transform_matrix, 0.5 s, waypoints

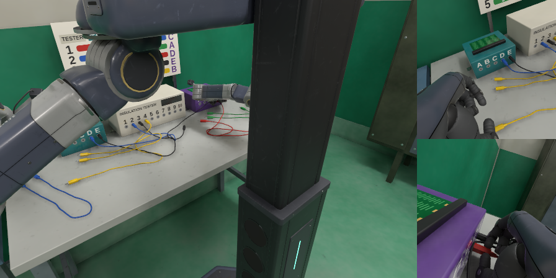R 631 -440 36, 40 -38 -83, -1 -91 41, 1, tips 18 34 106, 19 56 108, 6 44 72, -10 40 64, -21 39 58. L 446 338 153, -3 -41 -91, -100 9 0, 12, tips 17 -28 106, 17 -66 108, 6 -43 74, -10 -40 66, -21 -39 60. Base. Camera -343 361 532, 69 -52 -50, -62 -79 -3
right matrix: 0.915 -0.012 0.402 0.631 0.154 -0.913 -0.377 -0.440 0.372 0.407 -0.834 0.036; gripper: 0.001; thumb: 0.018 0.034 0.106; index: 0.019 0.056 0.108; middle: 0.006 0.044 0.072; ring: -0.010 0.040 0.064; little: -0.021 0.039 0.058
left matrix: -0.079 -0.996 -0.034 0.446 -0.909 0.086 -0.408 0.338 0.409 -0.001 -0.912 0.153; gripper: 0.012; thumb: 0.017 -0.028 0.106; index: 0.017 -0.066 0.108; middle: 0.006 -0.043 0.074; ring: -0.010 -0.040 0.066; little: -0.021 -0.039 0.060
base: 0.000 0.000 0.000

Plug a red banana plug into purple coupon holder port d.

right matrix: 0.921 -0.035 0.389 0.638 0.129 -0.912 -0.389 -0.438 0.369 0.408 -0.835 0.038; gripper: 0.000; thumb: 0.021 0.057 0.092; index: 0.024 0.034 0.092; middle: 0.006 0.044 0.067; ring: -0.010 0.040 0.059; little: -0.021 0.040 0.054
left matrix: -0.079 -0.996 -0.034 0.445 -0.909 0.086 -0.409 0.339 0.410 -0.001 -0.912 0.153; gripper: 0.011; thumb: 0.017 -0.027 0.106
